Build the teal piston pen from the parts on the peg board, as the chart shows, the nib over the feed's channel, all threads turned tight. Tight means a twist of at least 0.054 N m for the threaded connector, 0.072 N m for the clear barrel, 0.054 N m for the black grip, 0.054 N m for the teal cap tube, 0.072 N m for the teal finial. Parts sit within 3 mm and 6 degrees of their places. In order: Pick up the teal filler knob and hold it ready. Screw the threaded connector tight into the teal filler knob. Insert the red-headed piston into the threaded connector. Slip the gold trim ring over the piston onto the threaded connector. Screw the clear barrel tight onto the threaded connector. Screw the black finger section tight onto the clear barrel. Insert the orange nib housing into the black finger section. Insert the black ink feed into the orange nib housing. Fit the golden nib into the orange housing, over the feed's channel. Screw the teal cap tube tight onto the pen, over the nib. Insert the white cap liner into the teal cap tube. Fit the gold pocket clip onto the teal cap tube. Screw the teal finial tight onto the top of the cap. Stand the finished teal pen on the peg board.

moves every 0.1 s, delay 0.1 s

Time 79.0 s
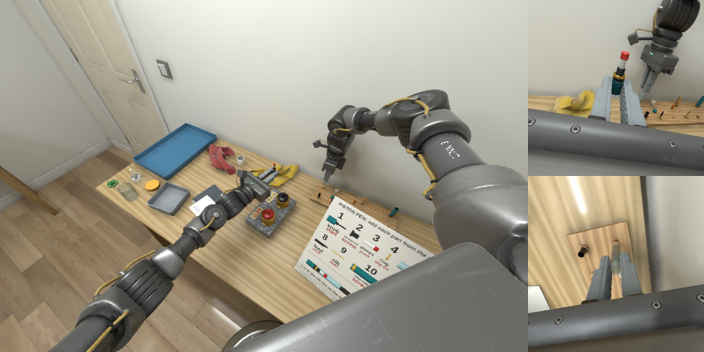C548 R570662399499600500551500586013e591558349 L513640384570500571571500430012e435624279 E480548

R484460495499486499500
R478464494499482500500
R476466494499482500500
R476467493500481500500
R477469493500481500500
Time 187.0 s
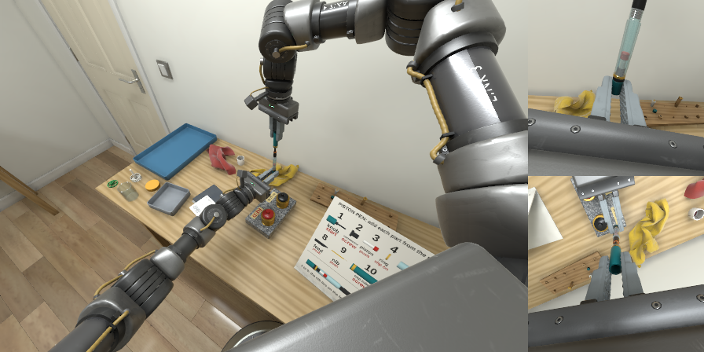C548 R511602382500600501430500571014e559514346 L513640384570500571571500430012e435624279 E480548

R499510500
R500507500
R501504500
hold
hold
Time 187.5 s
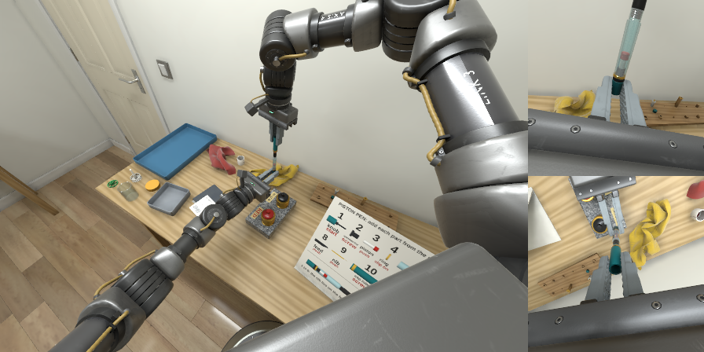C548 R511605382500600501430500571014e559516347 L513640384570500571571500430012e435624279 E480548

hold
R499503500501496500500
R499505500501492499500
R500504500500490499500
R499503500500491500500
R499502499500491500500
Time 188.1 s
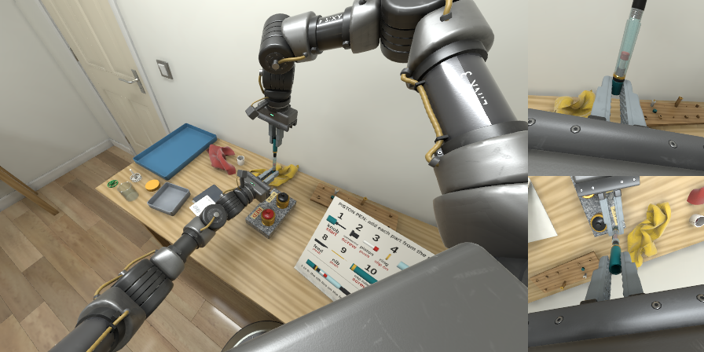C548 R511607382501600501422500563014e559517347 L513640384570500571571500430012e435624279 E480548

R500502499500491500500
hold
hold
hold
R500504500500497500500
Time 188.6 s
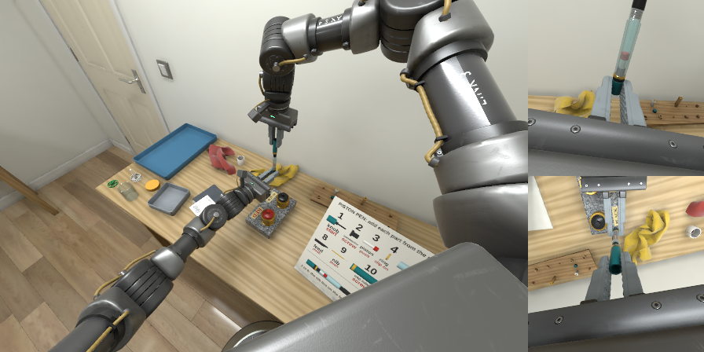C548 R511607382500600502417500555014e559517347 L513640384570500571571500430012e435624279 E480548

R500507500500495500500
R500508500500494500500
R500507500500494500500
R500505500500494500500
R500504500500494500500
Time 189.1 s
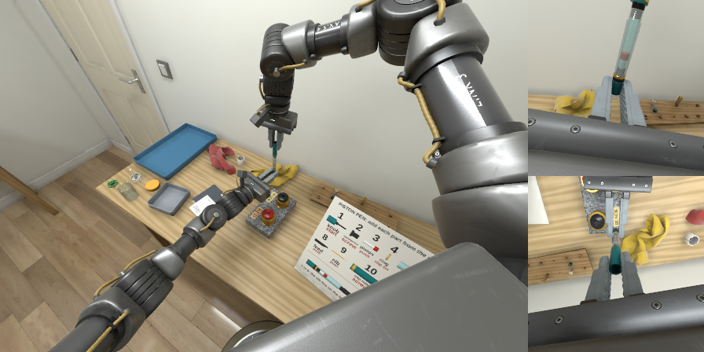C548 R511611382500600501411500546014e558518347 L513641383570501571571500430012e435624279 E480548

R500505500500494500500
R500506500500495500500
R500506499500497500500
R500505499500502500500
R501505499500523500500
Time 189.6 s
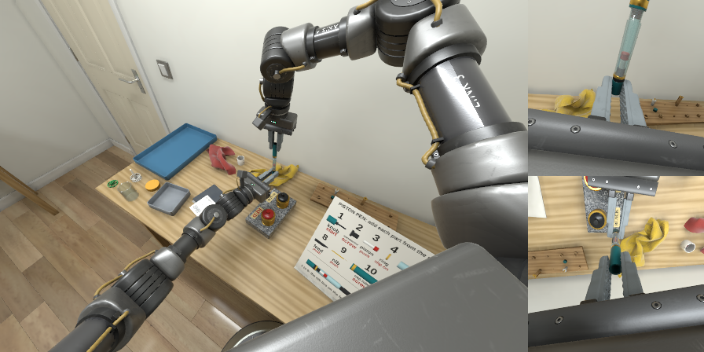C548 R511612382500600501409500541014e558518347 L512641383570501571571500430012e435624279 E480548

R501504499500544500500
R501504499500555501500
R500502500501556501500
R500502499500557501500
R500501499500558501500
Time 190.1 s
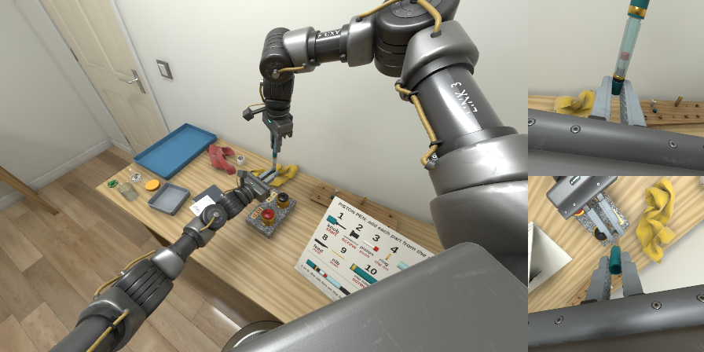C548 R511613382500600501479499598014e560525350 L513640384570500571571500430012e435624279 E480548

R500501499500558501500e500502501
R499501499500557500500
R499501499501557500500e499498499
R499501499501557501500
R499501500500557501500e499500500
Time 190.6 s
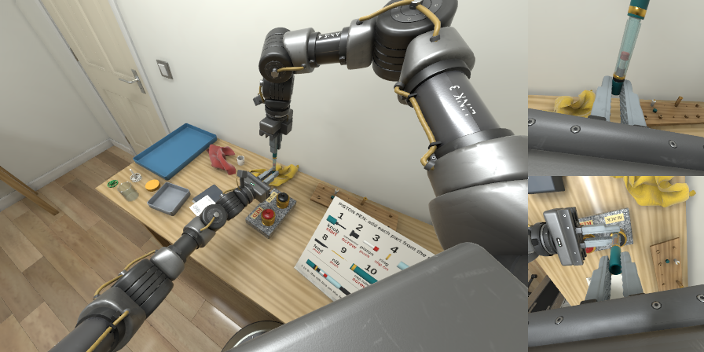C548 R511613381500600501574499567014e561526350 L513640384570500571571500430012e435624279 E480548

R500501500500557501500
R499501500501557500500e498500500
R499501500501557500500e498500500
R499501500501557500500e498500500
R499501500501557501500e500500500
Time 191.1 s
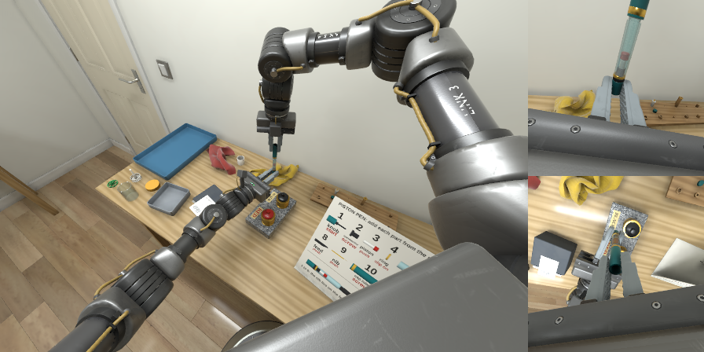C548 R511613381501600501595500469014e561526350 L513640384570500571571500430012e435624279 E480548

R500501500501557501500e499499500
R500501501500557501500e499500500
R500501501500558501500e498500500
R499501501501558500500e498501500
R499501500501558500500e499500500
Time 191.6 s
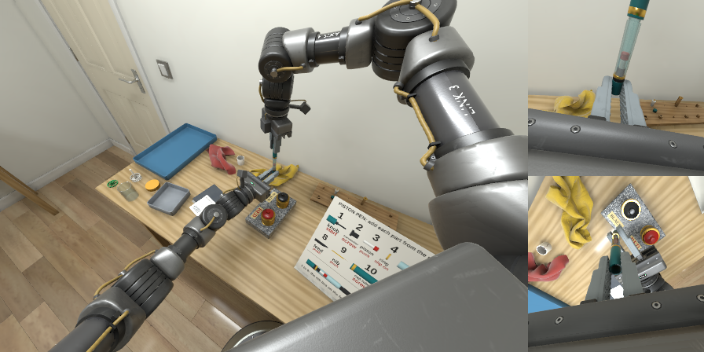C548 R510613382500600501521501402014e560525350 L513640384570501571571500430012e435624279 E480548

R500501500501558501500e500501501
R501501501500556501500e500500500
R501501501500556501500e499500500
R501501501501558500500e499501500
R500501500501558500500e500502501
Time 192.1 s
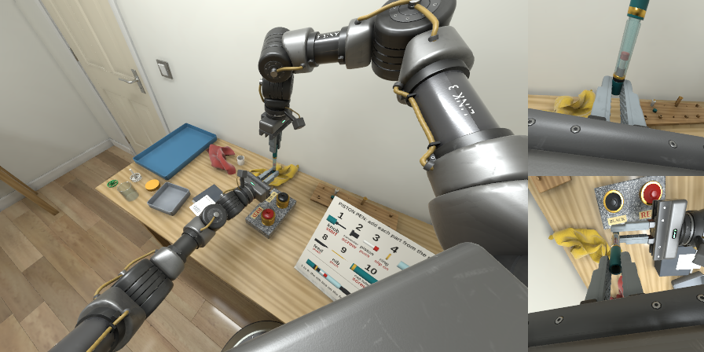C548 R511613382500600501426501433014e560525350 L513640384570501571571500430012e435624279 E480548

R500501500500558501500
R501501500500554501500
R501502500500534500500
hold
R500501500501502500500
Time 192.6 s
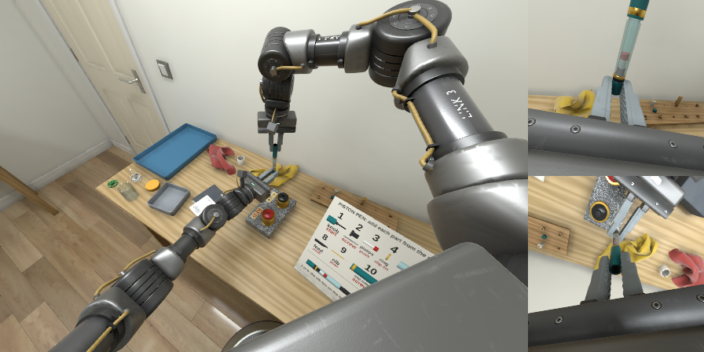C548 R511613382500600501400500498014e561529351 L513641384570501571571500430012e435624279 E480548

Re500497499
hold
hold
R500501500500500500510
R500501500500500500509
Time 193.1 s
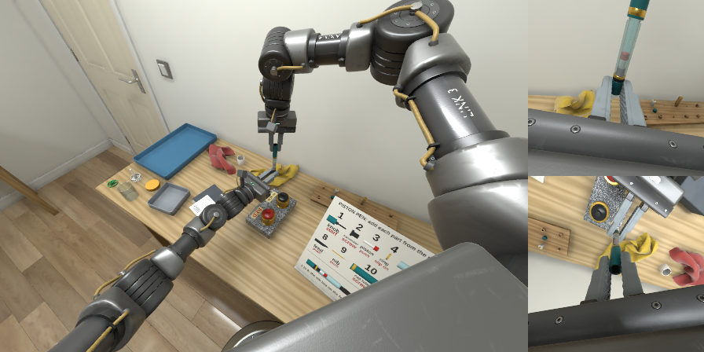C548 R511613382500600501400500499014e561528351 L513640384570501571571500430012e435624279 E480548

hold
hold
R500500500500496500500
R500499500500477499500
R500499500500456499500
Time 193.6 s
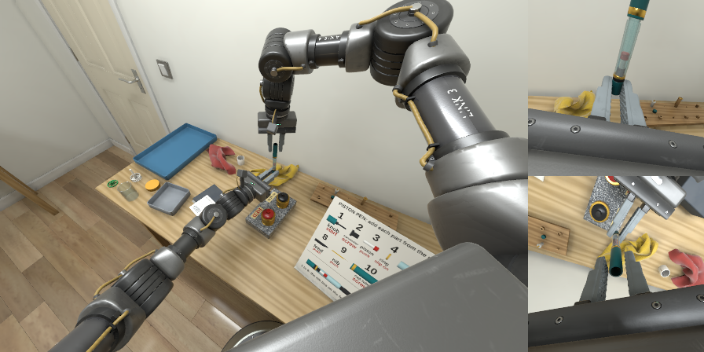C548 R511613382500600501400500492023e561528351 L513640384570500571571500430012e435624279 E480548

R499499499500446500500e497489497
R499500499500443500500
R500499499500443499500
R501499500500444499500e495488496
R500499500500444499500e497494498
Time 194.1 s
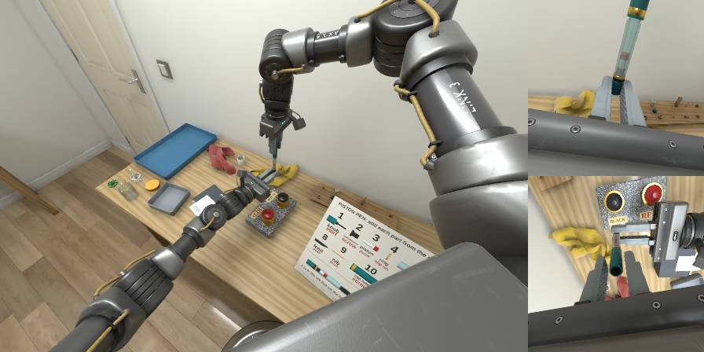C548 R511613382501600501462501407023e559522349 L513640384570500571571500430012e435624279 E480548

R499499499500444499500
R500500500499444499500e500501500
R500500500499444499500
R500500500500443500500e501502501
R500499500500443500500
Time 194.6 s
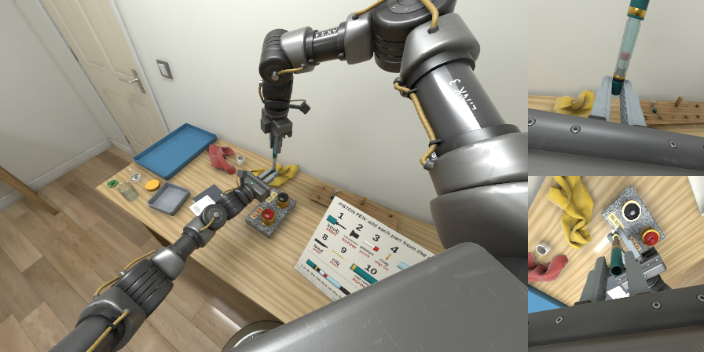C548 R511613382501600501552500415023e558521348 L513640384570500571571500430012e435624279 E480548

R501500499500444499500e500500500
R500500499500443499500
R499500500500444499500e500500500
R499499500500444500500e501502501
R500499500499444500500
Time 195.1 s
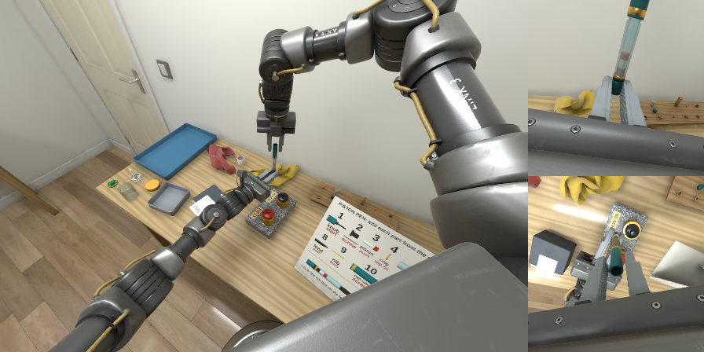C548 R511613382501600501600499503023e558521348 L513640384570500571571500430012e435624279 E480548

R501499500500444499500e500500500
R500499499500443499500
R500500499500443499500e501500500
R499499500500443500500
R500500500499448500500e502503501
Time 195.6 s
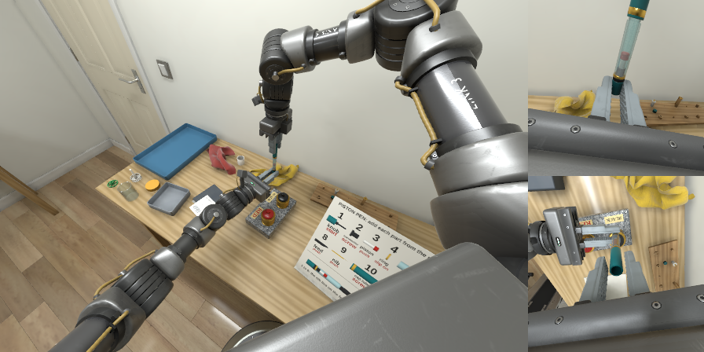C548 R511613382500600501538498592023e559520348 L513640384570500571571500430012e435624279 E480548

R500500500500467499500
R501500499500487500500
hold
R500500500500500500477
R499500500
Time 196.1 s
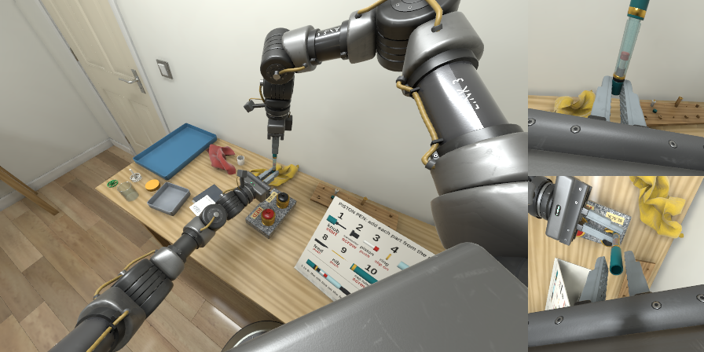C548 R511612382500600501509499600023e559521348 L513640384570500571571500430012e435624279 E480548

hold
hold
R500500500500504500500
R500500500500523500500
R500500500500544501500
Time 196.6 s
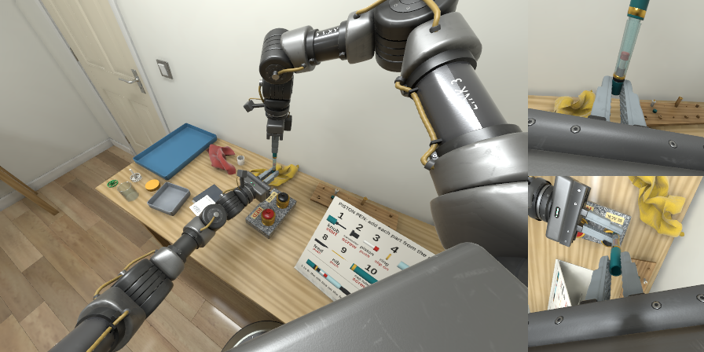C548 R511613382501600501515499599014e559521348 L513640384570500571571500430012e435624279 E480548

R500500500500555501500
R500500500500557501500
R500500500501557501500e502505502
R500500499501556500500e501500500
R500499499500556500500e499498499
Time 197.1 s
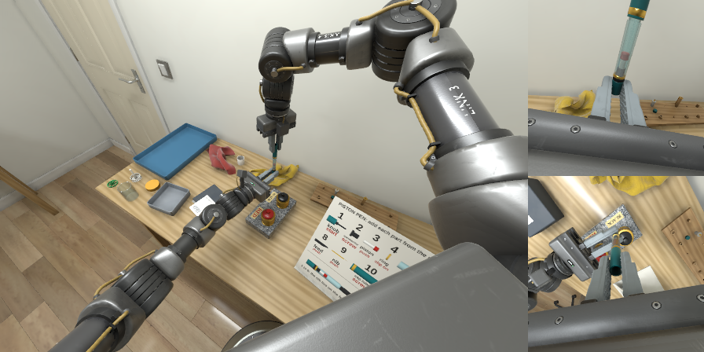C548 R511613382501600501595499530014e560526350 L513640384570500571571501430012e435624279 E480548

R500500500500556501500e500500500
R500500500501556501500e500499500
R500500500501557500500e500500500
R500500500500556500500e498500500
R500500500500556501500e500500500
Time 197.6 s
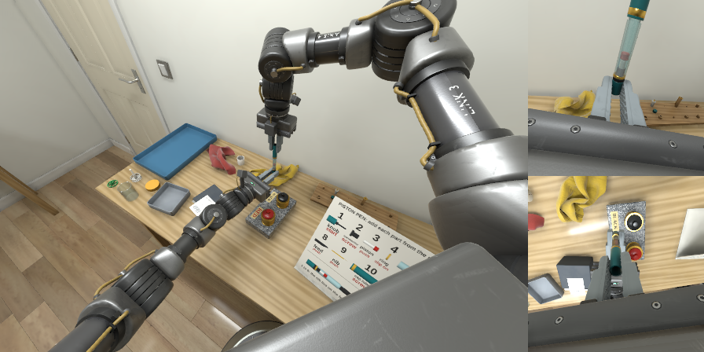C548 R511613382501600501581500441014e560525350 L513640384570500571571501430012e435624279 E480548

R500500500501557501500e500499500
R500500500501556500500e500500500
R500500500501556500500e499499500
R500500500501557500500e500501500
R500500500501557501500e500500500
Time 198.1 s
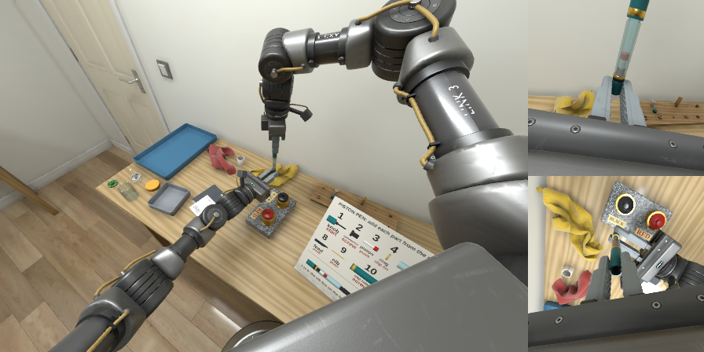C548 R511613382501600501490501401014e560525350 L513640384570500571571500430012e435624279 E480548

R500500500501558501500e501500500
R500500500500557501500e499499500
R500500500500556500500
R500500500501557500500
R500500500501553501500e503509503
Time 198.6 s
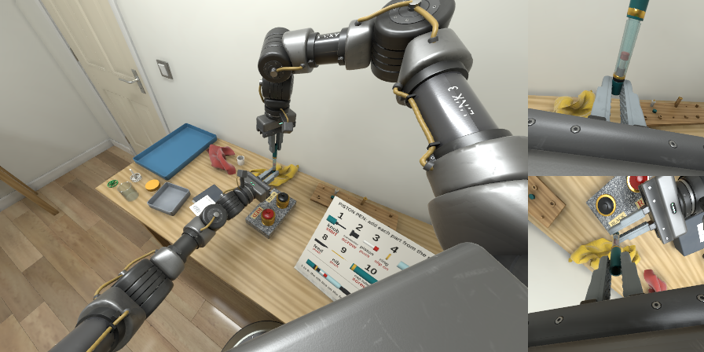C548 R511613382501600501405501469014e561527351 L513640384570500571571500430012e435624279 E480548

R500500500500534501500
R500500500500512500500
hold
hold
R500500500500500500510
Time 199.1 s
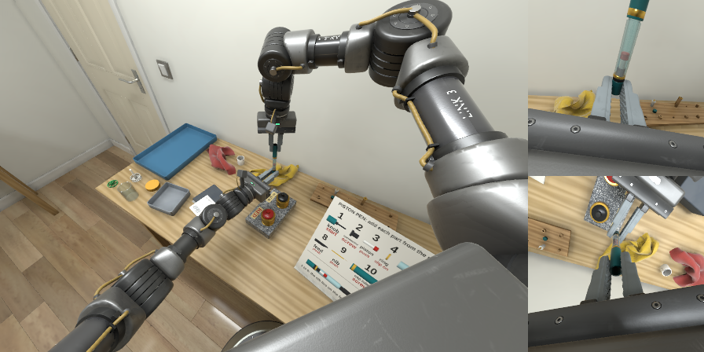C548 R511613382500600501400501499014e561528351 L513640384570500571571500430012e435624279 E480548

R500500500500500500509
hold
hold
R500500499500496500500
R500500499500477500500
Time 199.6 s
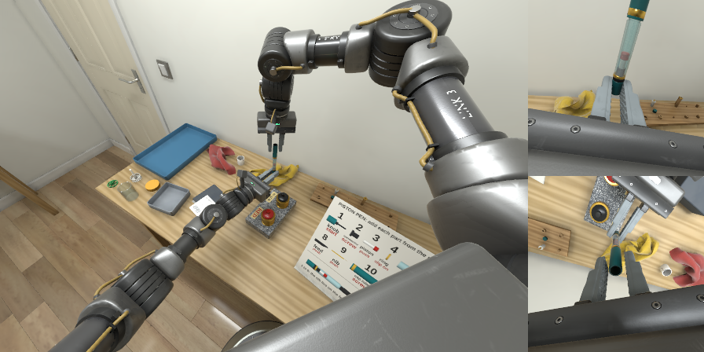C548 R511613382500600501400500498023e561529351 L513640384570500571571500430012e435624279 E480548

R500499500500456500500
R500499500500445499500e496488496
R500500500500443499500
R499500499500443499500
R500499500500443499500e496487496
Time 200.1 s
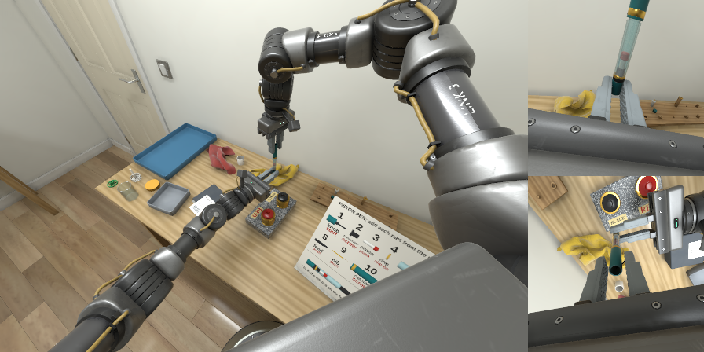C548 R511613382501600501443501418023e560524349 L513640384570500571571500430012e435624279 E480548

R500499500500443499500
R500499500500443500500e499494498
R500500499499444500500
R500500500500444499500e500501500
R500500500500444499500e501503501
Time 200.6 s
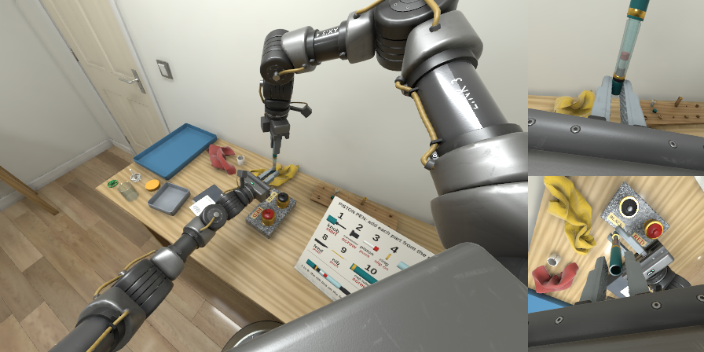C548 R511613382500600501542501409023e558520348 L513640384570500571571500430012e435624279 E480548

R500500500500443499500
R500500500500443499500e500500500
R500500499500442499500
R500500500499443499500e502503501
R500499500499443500500
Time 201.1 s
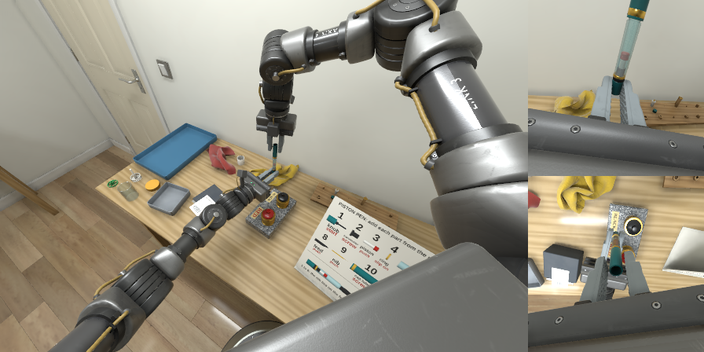C548 R511613382501600501598499482023e558520348 L513640384570500571571500430012e435624279 E480548

R500500500500443500500e502502501
R500500500500444499500
R500500499500443499500e500500500
R500499499500443500500e501502501
R500500500500444500500e502502501
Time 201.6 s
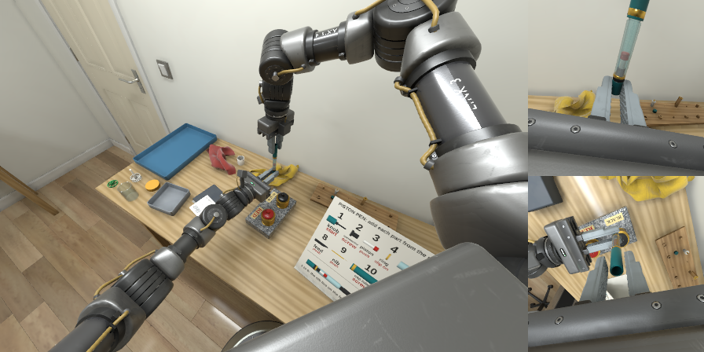C548 R511613382500600501556499583023e559521349 L513640384570500571571500430012e435624279 E480548

R500500500500448499500
R500500500500467499500
R500499500500487500500
R500499500
R500500500500500500477
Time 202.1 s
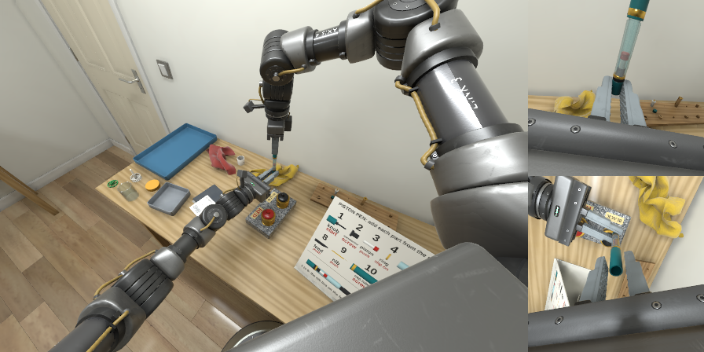C548 R511613382500600502509498600023e559520348 L513640384570500571571500430012e435624279 E480548

hold
hold
hold
R500499499500504500500
R500499499500524500500
